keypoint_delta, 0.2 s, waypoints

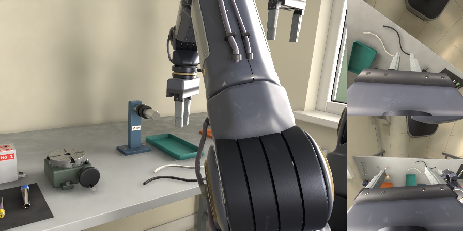R 295 -37 836, 0 100 0, -75 0 -66, 110. L 33 205 798, 0 100 0, -45 0 -89, 26. Camera 1192, 1 23 97, 100 -5 0

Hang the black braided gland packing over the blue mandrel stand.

R500500499 L500550519501500502500500502
